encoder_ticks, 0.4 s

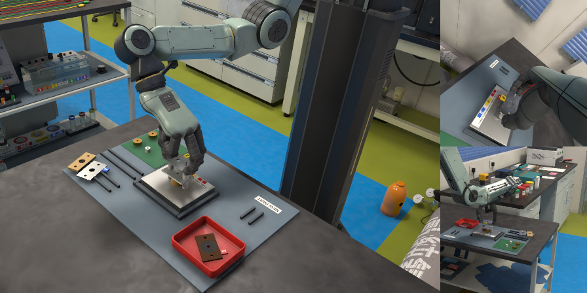R joints 12 23 73 37 -103 -99, 580 10 100, 1 0 -100, -5 100 0, 63, tips 19 15 149, 31 97 150, 8 97 150, -13 51 67. Torso joints 762. Base. Camera 1066 585 641, -61 -57 -56, -71 70 8
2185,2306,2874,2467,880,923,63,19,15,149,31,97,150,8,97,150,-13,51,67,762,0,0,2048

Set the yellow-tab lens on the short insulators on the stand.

2185,2307,2857,2464,894,912,48,20,27,148,30,90,150,8,91,149,-13,51,68,762,0,0,2048
